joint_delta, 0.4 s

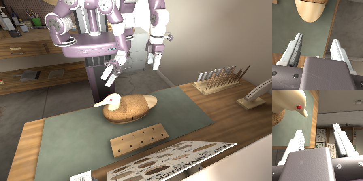R joints -66 43 41 86 115 -74 -98, 351 -18 224, 66 -68 -34, 22 -26 94, 60. L joints 8 24 0 122 0 35 -101, 399 237 310, 0 0 -100, -100 5 0, 59. Torso joints 859. Base. Camera 924 -89 644, -69 31 -65, 37 93 4

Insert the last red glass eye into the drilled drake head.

R499501498499505499498534 L500499500501500499501500 B500500500
